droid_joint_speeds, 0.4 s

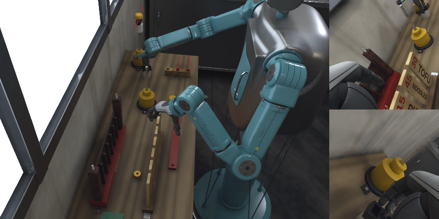R joints 52 28 -60 63 19 -88 104, 553 -350 62, 0 0 -100, 30 -95 0, 44, tips 15 17 124, 22 76 125, 4 76 126. L joints 15 27 -1 130 45 -99 -6, 398 230 228, 0 0 -100, -82 57 0, 96, tips 15 12 123, 21 -106 124, 4 -106 125. Torso joints 416. Base. Camera 349 1058 1065, 5 -74 -68, -99 -10 4

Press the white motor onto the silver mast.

[0.00, 0.00, 0.00, 0.00, 0.00, 0.00, 0.00, 0.66, 0.000, 0.015, 0.000, 0.000, -0.011, 0.000, 0.000, -0.017, 0.000, 0.00, 0.00, 0.00, 0.00, 0.00, 0.00, 0.00, 0.00, 0.000, 0.000, 0.000, 0.000, 0.000, 0.000, 0.000, 0.000, 0.000, 0.000, 0.000, 0.000, 0.000]
